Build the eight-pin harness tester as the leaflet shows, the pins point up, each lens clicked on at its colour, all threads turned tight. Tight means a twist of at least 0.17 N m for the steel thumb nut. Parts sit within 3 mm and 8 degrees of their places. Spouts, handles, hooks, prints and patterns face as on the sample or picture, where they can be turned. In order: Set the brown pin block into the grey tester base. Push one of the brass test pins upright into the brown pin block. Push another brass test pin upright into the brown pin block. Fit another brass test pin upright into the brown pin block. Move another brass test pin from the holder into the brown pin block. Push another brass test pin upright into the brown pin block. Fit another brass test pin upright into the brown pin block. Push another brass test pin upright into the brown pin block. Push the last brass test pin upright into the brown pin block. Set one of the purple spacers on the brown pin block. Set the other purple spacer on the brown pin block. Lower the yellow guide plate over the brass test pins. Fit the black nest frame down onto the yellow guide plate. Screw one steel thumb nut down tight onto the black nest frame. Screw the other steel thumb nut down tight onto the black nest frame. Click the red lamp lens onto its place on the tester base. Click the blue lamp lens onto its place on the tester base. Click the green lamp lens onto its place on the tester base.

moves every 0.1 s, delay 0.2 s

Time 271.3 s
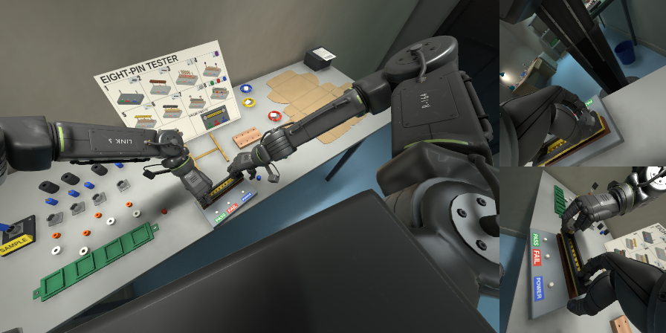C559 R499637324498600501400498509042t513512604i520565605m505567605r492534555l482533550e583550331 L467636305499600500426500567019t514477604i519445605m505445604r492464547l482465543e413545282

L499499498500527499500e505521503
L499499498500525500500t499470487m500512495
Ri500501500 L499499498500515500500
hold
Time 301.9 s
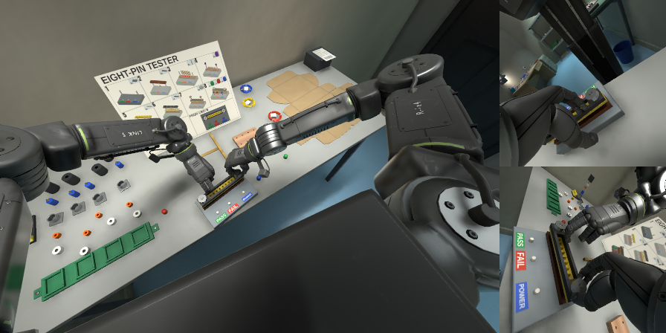C559 R494637328500600500402500517019t513523604i520556605m505555604r491534550l482533546e583558331 L466637317501600499428501570042t513488605i520434606m505433606r492466555l482467550e416555284

R499500500500532501500t505534483 Li500499499
R499500500500531500500t504533485i498484494m501485493r500501499l500501499e490517500 Lm501497501
R499499500501522500500t503530486i497486495m501487494r500501499
Rt503529488i497487496m501488495
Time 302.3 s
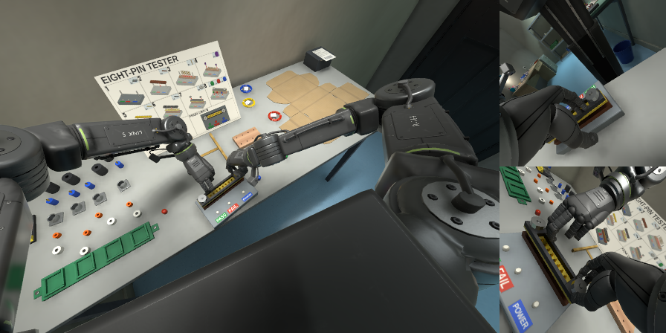C559 R494637328500600500414500551018t513524604i521555605m503554604r492535548l482534544e584567328 L466637317501600499428501570042t513488605i520434606m505433605r492466555l482467550e416555284

Rt503527489i497489496m499489495r500501499
Rt503525491m500490496
Rt503523492i498490497
R499500500500501500500t503522492m500491496 Lm501497502
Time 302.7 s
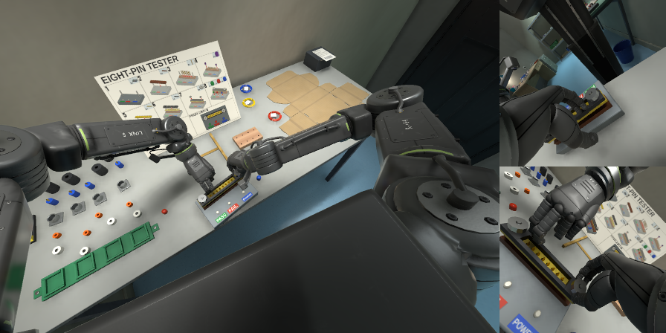C559 R494637328499600500426499567019t512523604i520555605m505554605r492536547l481535543e582570328 L466637317501600500428501570042t513488605i520433605m505433605r492466555l482467550e416555284

R499500500500511500500 Li500500501
R499500499500522500500
R499500499500530500500t503526490i498488496m499489496
R499500499500531500500t503529488i498487495m499488495
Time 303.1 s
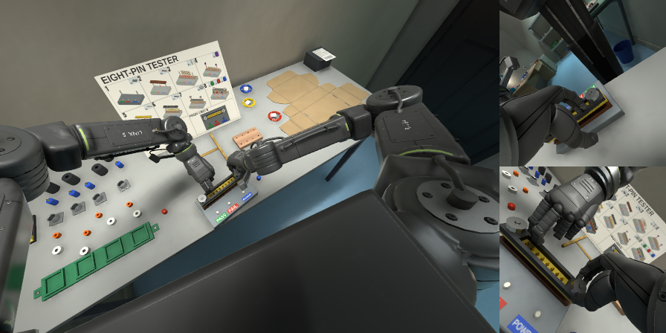C559 R494637328499600500428499569019t513523604i520556605m505554605r492536547l481535543e582570328 L466637317501600500428501570042t513488605i520433605m506433605r492466555l482467550e416555284

R499500500500522500500t504530487i498486495 Lm500497502
Rm500487494
R500499500500504499500t504530487
hold
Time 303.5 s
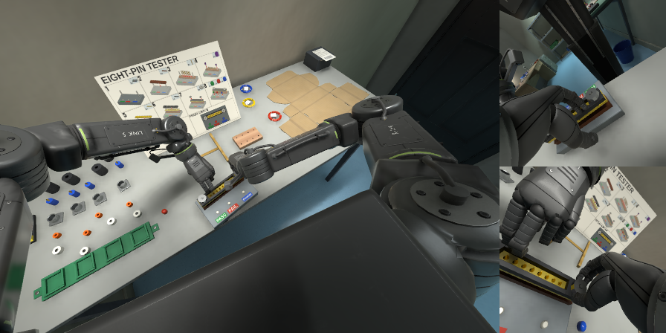C559 R494637328499600500454499589019t512523604i519555605m504554605r492536547l481535543e577577328 L466637317501600499428501570042t513488605i520433606m506433605r492466555l482467550e416555284

hold
hold
R498500499500505500500t504528488m500488494e484478514 Li501500500
R498500499500510500500e467457524
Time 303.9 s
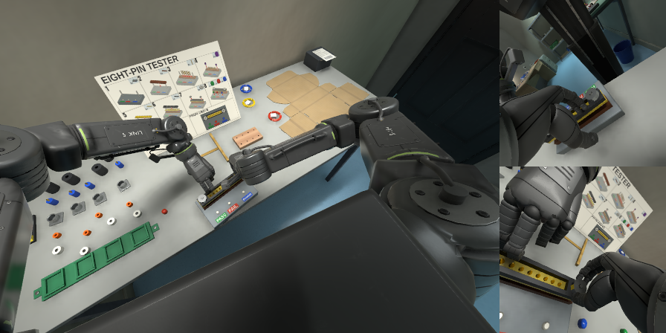C559 R494637328500600500458500591019t512523604i520555605m505554605r492536547l481535543e576577329 L466637317501600499428501570042t513488605i520433606m505433605r492466555l482467550e416555284

R498500499500515500500t504527489i498487496m499488495e452441529
R499499500500517500500t505528489m499487495e446440523
R500499500500520499500t506529488m499486494e440445515
R500499500500523499500e439451508 Li500500499
